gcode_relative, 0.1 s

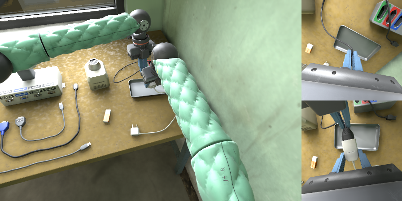R 980 111 109, 17 32 -93, 88 -47 0, 39. L 1023 191 110, -10 -16 -98, 87 -49 0, 6. Camera 515 -201 684, 52 35 -78, 59 -80 3

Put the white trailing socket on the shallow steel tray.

T1 G91 G1 X0.0 Y0.0 Z0.0 A0.0 B0.0 C0.0 S0.0
T2 G91 G1 X-1.3 Y-2.8 Z0.0 A0.0 B0.0 C0.0 S0.2
